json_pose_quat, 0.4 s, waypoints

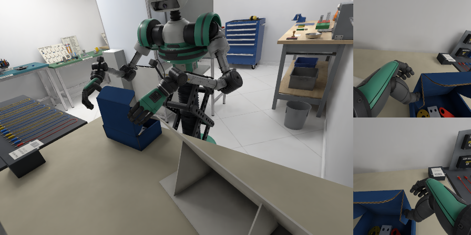R 590 -120 990, 20 68 -71, 97 -25 4, 51, tips 14 15 124, 21 80 125, 5 80 125, -13 81 121, -27 83 109. L 596 138 992, 13 -70 -70, -99 -15 -4, 52, tips 14 -14 124, 21 -81 125, 4 -81 125, -12 -81 121, -28 -83 109. Base. Camera 1019 654 1333, -69 -52 -51, -54 83 -11
{"right": {"position": [0.590, -0.120, 0.990], "rotation": [0.220, -0.724, -0.573, -0.314], "gripper": 0.051, "thumb": [0.014, 0.015, 0.124], "index": [0.021, 0.080, 0.125], "middle": [0.005, 0.080, 0.125], "ring": [-0.013, 0.081, 0.121], "little": [-0.027, 0.083, 0.109]}, "left": {"position": [0.596, 0.138, 0.992], "rotation": [0.236, 0.693, -0.609, 0.304], "gripper": 0.052, "thumb": [0.014, -0.014, 0.124], "index": [0.021, -0.081, 0.125], "middle": [0.004, -0.081, 0.125], "ring": [-0.012, -0.081, 0.121], "little": [-0.028, -0.083, 0.109]}, "base": [0.000, 0.000, 0.000]}

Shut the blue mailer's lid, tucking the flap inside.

{"right": {"position": [0.590, -0.100, 0.995], "rotation": [0.260, -0.624, -0.683, -0.277], "gripper": 0.054, "thumb": [0.016, 0.011, 0.125], "index": [0.021, 0.081, 0.125], "middle": [0.005, 0.079, 0.125]}, "left": {"position": [0.594, 0.121, 0.995], "rotation": [0.266, 0.594, -0.710, 0.268], "gripper": 0.053, "thumb": [0.017, -0.012, 0.124], "index": [0.021, -0.081, 0.124], "little": [-0.027, -0.083, 0.109]}}
